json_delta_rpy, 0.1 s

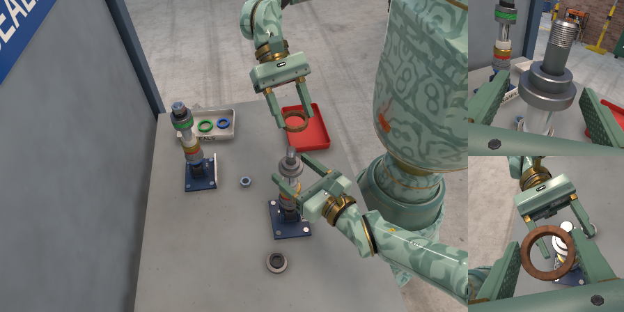R 420 79 1104, -15 73 -67, 98 20 0, 54. L 437 126 993, 45 -89 -6, -89 -45 0, 76. Base. Camera 564 537 1562, -1 -65 -76, -98 15 -12

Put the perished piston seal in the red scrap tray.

{"right": {"position": {"x": -10.0, "y": -22.9, "z": -13.0}, "rotation": {"roll": 0.1, "pitch": 0.2, "yaw": 0.9}, "grip": 0.40}, "left": {"position": {"x": 0.1, "y": -0.3, "z": -1.8}}}
